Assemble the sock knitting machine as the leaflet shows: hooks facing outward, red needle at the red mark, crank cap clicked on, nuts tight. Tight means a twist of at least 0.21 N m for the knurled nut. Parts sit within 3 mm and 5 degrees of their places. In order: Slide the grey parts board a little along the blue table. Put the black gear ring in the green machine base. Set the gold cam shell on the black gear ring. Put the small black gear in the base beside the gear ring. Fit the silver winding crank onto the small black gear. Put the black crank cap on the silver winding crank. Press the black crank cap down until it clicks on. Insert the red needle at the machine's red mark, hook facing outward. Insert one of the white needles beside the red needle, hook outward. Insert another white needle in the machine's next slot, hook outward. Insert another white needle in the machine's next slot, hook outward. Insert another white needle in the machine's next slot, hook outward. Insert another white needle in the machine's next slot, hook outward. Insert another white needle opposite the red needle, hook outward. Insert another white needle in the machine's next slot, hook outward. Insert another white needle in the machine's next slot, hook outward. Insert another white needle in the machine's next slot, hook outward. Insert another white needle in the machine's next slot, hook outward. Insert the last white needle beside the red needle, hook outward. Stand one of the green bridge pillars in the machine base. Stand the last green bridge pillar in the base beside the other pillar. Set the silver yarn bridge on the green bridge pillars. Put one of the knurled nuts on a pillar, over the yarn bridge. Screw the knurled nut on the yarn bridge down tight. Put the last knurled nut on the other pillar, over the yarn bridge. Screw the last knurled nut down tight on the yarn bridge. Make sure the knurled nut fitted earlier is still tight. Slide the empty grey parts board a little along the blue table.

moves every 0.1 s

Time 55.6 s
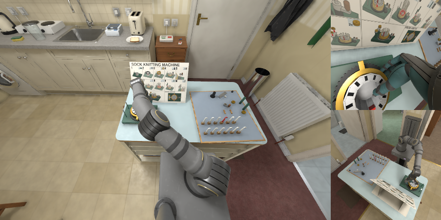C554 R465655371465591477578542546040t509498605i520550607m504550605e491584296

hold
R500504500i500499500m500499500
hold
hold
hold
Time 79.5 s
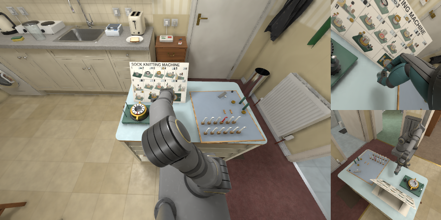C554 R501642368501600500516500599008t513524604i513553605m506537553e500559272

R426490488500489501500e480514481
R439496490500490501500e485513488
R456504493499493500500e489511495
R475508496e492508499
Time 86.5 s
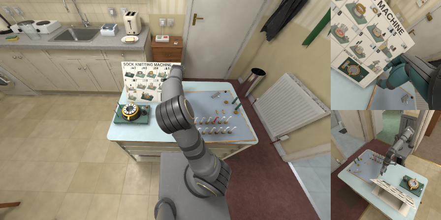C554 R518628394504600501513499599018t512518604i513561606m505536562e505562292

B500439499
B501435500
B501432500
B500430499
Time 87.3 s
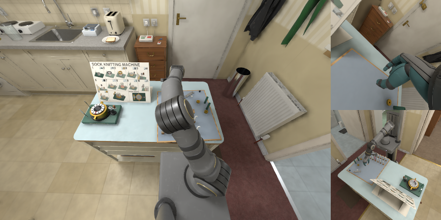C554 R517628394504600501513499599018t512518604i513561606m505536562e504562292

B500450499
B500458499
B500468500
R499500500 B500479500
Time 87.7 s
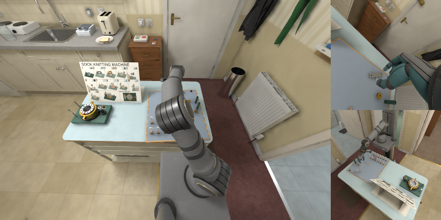C554 R517628394504600501513499599018t512518604i513561606m505536562e505562292

B500490500
hold
hold
hold
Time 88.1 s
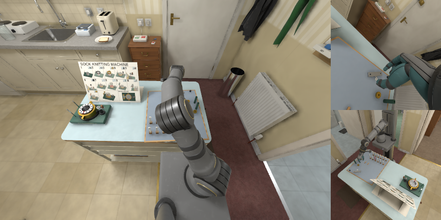C554 R517628394504600501513499599018t512518604i513561606m505536562e507562292

hold
R508504505
R516510512500501501500
R529520523500502501500
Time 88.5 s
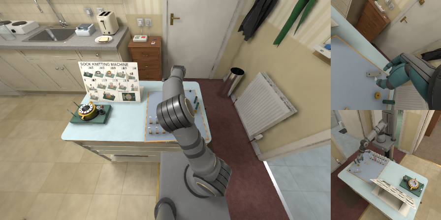C554 R520630396503600501514499599018t512518604i513561606m505536562e508563294

R540528532500503501500
R550534538500504501500
R555537542500504502500
R557539543500504502500
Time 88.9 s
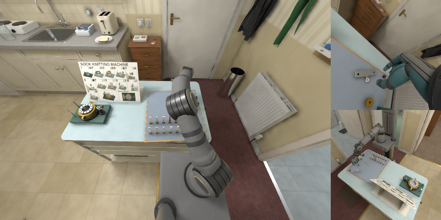C554 R535641408502600500518500598018t512518604i513561606m505536562e514570307

R557540544500504502500
R555543542501504502500
R551545538501503502500
R538544528
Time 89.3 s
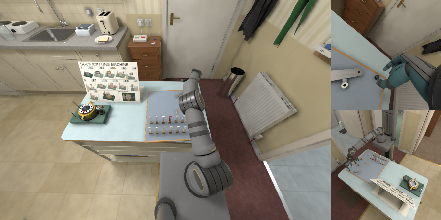C554 R552655421501600499522501598018t512518604i513561606m505536562e527586321

R524539517501501501500
R512526509
hold
hold
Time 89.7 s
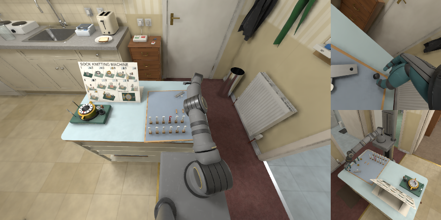C554 R556663425500600500522500597018t512518604i513561606m505536562e534596325

hold
hold
R499505500t501502500i500497499
R498510501t501507499i501492498m500500499
R498515501t500502500i500498500m500501500
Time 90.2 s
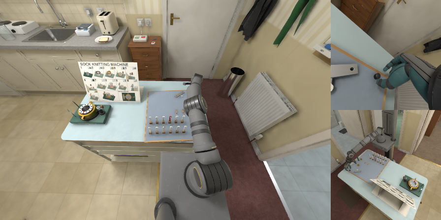C554 R556664425500600500522500597014t513520604i513557605m505536562e534597325

R499515500t501506499i501494499m500500499
R500511500t500497501i499503501m500500501
hold
hold
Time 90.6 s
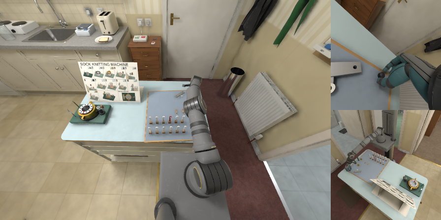C554 R556668425500600500522500597013t513521604i513557605m505537562e534599326

hold
hold
Rt500507500i500495500
hold
Rt500506500i500494500
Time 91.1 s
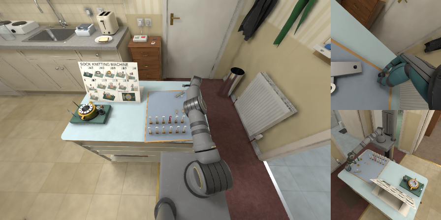C554 R556669425500600500522500597008t513525605i513555606m505537563e534599326

Rt500505500i501494500
Rt500504499i501496499m500500499
Rt500509497i501492497m500500498
Rt501513495i502488495m500500497
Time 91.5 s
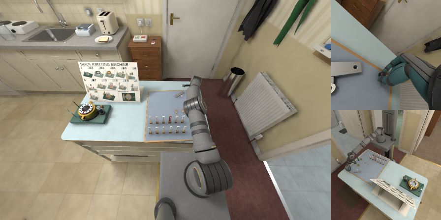C554 R555669425500600500522500597004t513528604i513551605m505537561e534599326

Rt501513495i502487495
R500493499m500500497
R498482497500501500500i502488496
R491470490500502500500m500500497e482474492
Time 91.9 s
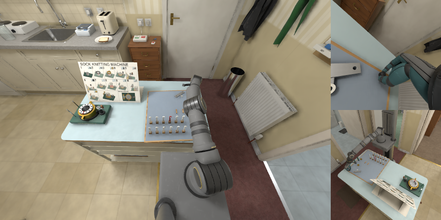C554 R555666425500600500523500597003t513528604i513551605m505537558e533598326

R481461478500504500500e468458483
R470460464500505500500e457447472
R460463453500507500500m500500498e450446462
R454470445499508500500e448452454
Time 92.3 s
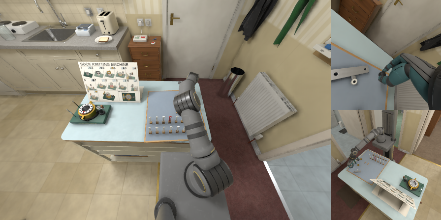C554 R545653414500600501528499596003t513528604i514551605m505537556e522583318

R451476441499509500500e448461449
R449480440499509500500t502512497m500500498e450469445
R449483439499509501500e452478442
R449483439499509500500e455485438
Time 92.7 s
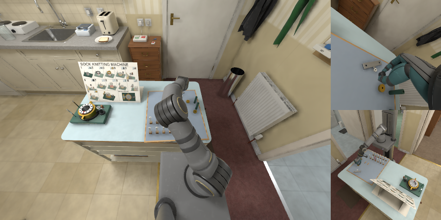C554 R528647395500600501537499593003t513528604i514551605m505537554e505571301

R449483439499509500500e458492435
R449483440499509500500
R449483441499509500500t502512496m500501499
R453484445499509500500
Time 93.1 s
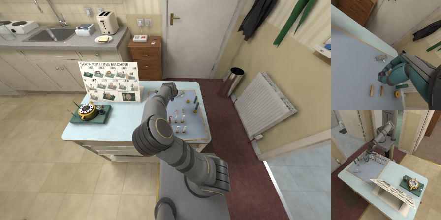C554 R512642375499600500546500589004t514528604i514551605m505538553e493569280

R458486451500508500500
R467489461500506500500
R478492473500504499500
R487495485
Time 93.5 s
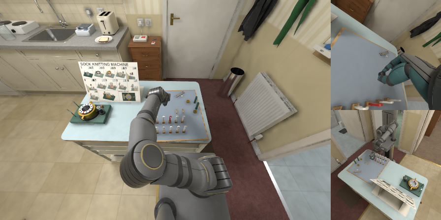C554 R501638363500600501552500585004t514528604i514551605m505538553e488571264

R494497493499502500500
R498499498
hold
R501500501500500500500
hold
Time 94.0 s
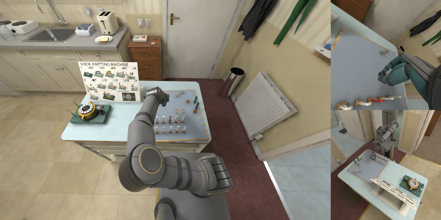C554 R500638362500600500553500585004t514528604i514551605m505538553e487572262

hold
B500504500
B500513500
B500523500
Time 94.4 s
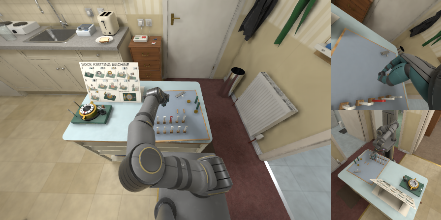C554 R500638362500600500553500585004t514528604i514551605m505538553e487572262

B500532500
B500540500
B500548500
B500555500
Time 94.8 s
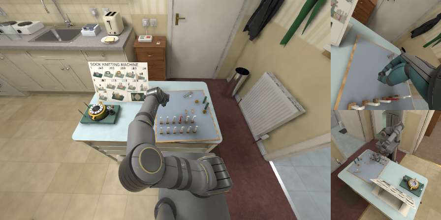C554 R500638362500600500553500585004t514528604i514551605m505538553e489572262

B501561501
B501565501
B500569500
B500571500
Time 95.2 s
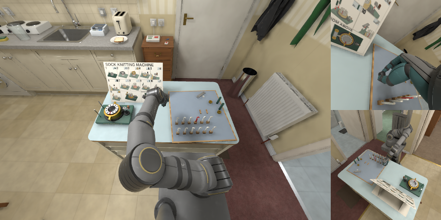C554 R500638362500600500553500585004t514528604i514551605m505538553e490572262

B500572500
B501572500
B500571500
B500567501
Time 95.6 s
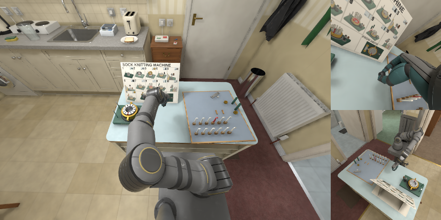C554 R500638362500600500553500585004t514528604i514551605m505538553e491572262

B500563501
R502499500 B501557500
B500551500
B500544500
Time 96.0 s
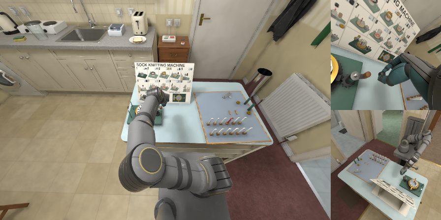C554 R500638362500600500553500585004t514528604i514551605m505538553e490572262

B500536500
B500526500
B500517500
hold
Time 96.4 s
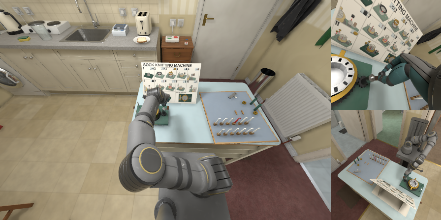C554 R500638362500600500553500585004t514528604i514551605m505538553e488572262

hold
hold
hold
hold
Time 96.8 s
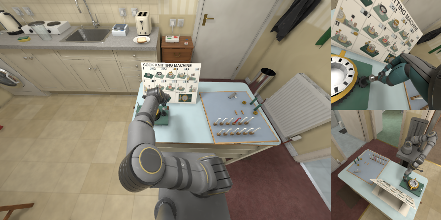C554 R500638362500600500553500585004t514528604i514551605m505538553e487572262

R497503500
R495507500
R494512500
R497514501
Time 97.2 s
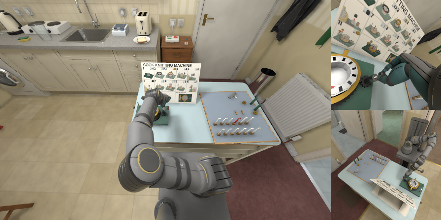C554 R498640362500600500553500585004t514528604i514551605m505538553e486573262

R500511501
Rt500512496
R501502500
hold
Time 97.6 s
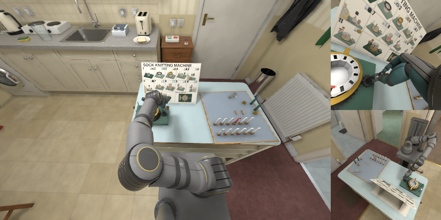C554 R498643362500600500553500585004t513528604i514551605m505538553e486574263

hold
R501500500500500499500
R501501499501500498500
R500502499
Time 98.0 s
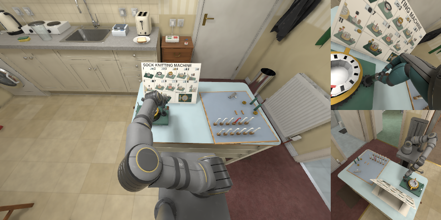C554 R498643362501600501553499585004t513528604i514551605m505538553e485575262

R501503500
R501503500500500499500
R501503501
R501503501
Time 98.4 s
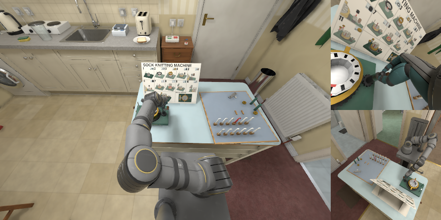C554 R498644362502600501553498585004t513528604i514551605m505538553e485576262

R501504501
R501504500
R501504500
R501503500
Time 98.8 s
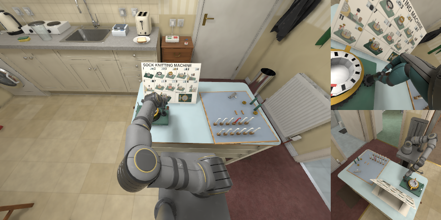C554 R498645362502600501553498585004t513528604i514551605m505538553e484576262

hold
hold
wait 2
Rt502512496
hold
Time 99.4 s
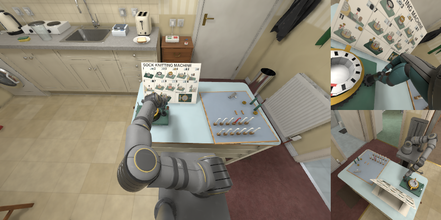C554 R498646362502600501553498585004t513528604i514551605m505538553e484576262

hold
hold
R502500501t501506498i501494498
Rt499500500i500499500
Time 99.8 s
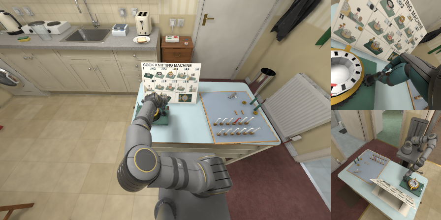C554 R498646362502600501553498585004t514528604i514552605m505538553e484576262

Rt500499500i500501500
Rt500499500i500502500
Rt500498500i500502500
Ri500502500
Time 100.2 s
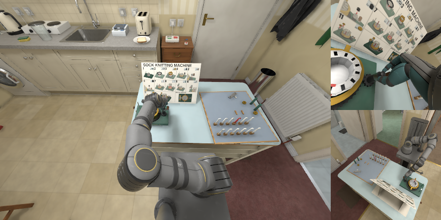C554 R498646362502600501553498585007t513526605i514554605m505538553e484576263

Ri500501500
Rt500498500m500499504
Rm500498506
Ri499500500m500499506
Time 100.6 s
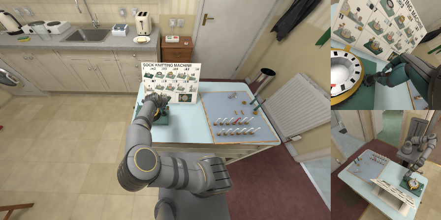C554 R498646362502600501553498585009t513524605i514555605m506537556e484576263

R500498501m500500503
R500494501m500500502
R500491502m500500502
R500489501
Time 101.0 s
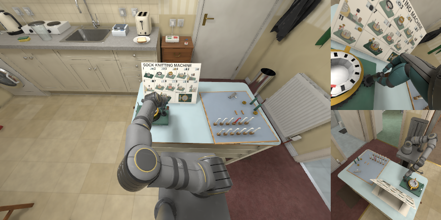C554 R498644362502600501553498585009t513524605i513555605m506536560e484576262

R501491501m500500502
hold
hold
hold
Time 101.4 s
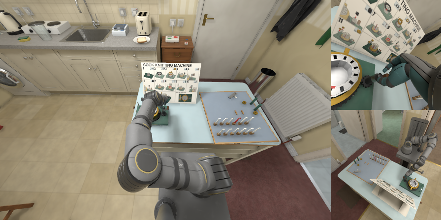C554 R498642362502600501553498585009t513524605i513555605m506536562e485575262

hold
Rt500505500i501495500
hold
Rt499505500i500495500
R501499501t500501500i500499500
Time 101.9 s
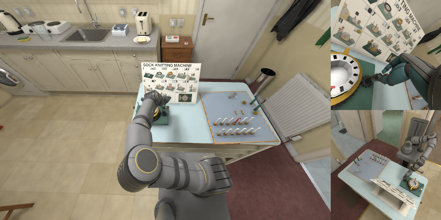C554 R498642362502600501553498585002t513528605i513550605m506536562e485575262

Rt501509497i501491497
Rt500502500i500498500
Rt500507498i501493498
R501500500t502515494i503486494m500500498
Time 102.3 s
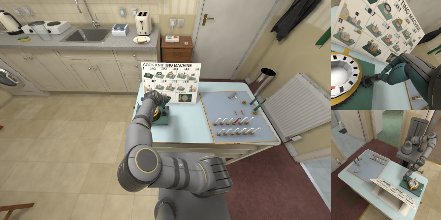C554 R498642362502600501553498585000t513534603i514544604m506536562e485575262

Rt500501500i500499500m500501500
Rt500501500i498499500m500500498
Rt499496501i495503501m500500501
Rt500497501i499503501m500500502
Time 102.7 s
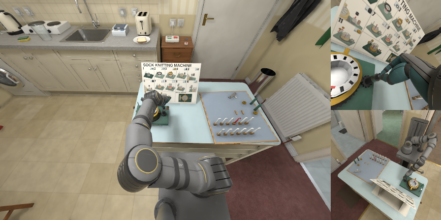C554 R498642362502600501553498585000t513533604i514545605m506536561e485575262

Rt500497501i499503501
hold
R501501501
R501503501
R501504501
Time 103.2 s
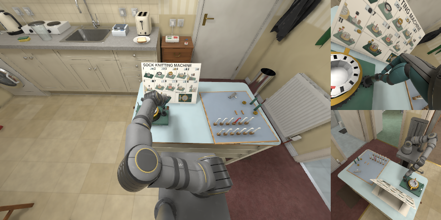C554 R498643362502600501553498585000t513531604i513548606m506537563e485575262

R501505500
R501506500
R501506500
R501507500
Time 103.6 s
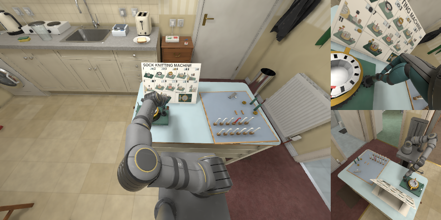C554 R498644362502600501553498585000t513531604i513548606m506537563e484576263

R501507500
R501505500
R501501500
R501498500
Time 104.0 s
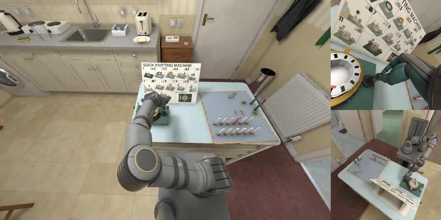C554 R498644362502600501553498585000t513531604i513548606m506537563e484576263

R501496501
R501495501
hold
hold
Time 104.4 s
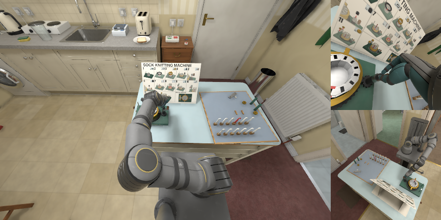C554 R498643362502600501553498585000t513531604i513548606m506537563e485575262

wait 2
Rt500497500i500502500
Rt500492500i499508500
R502499500t500492500i499508500
Rt500494500
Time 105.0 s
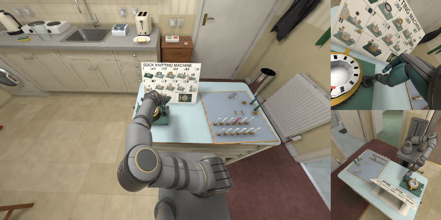C554 R498643362502600501553498585008t513525604i513554606m506537563e485575262

hold
hold
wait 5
R501501501
R501502501
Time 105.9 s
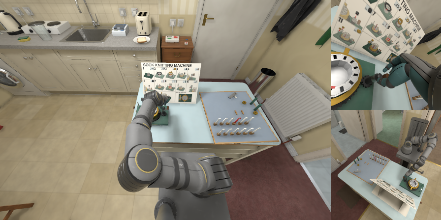C554 R498643362502600501553498585011t513522604i512556606m506537563e485575262

R501505500
R501508500
R501509500
R501508501
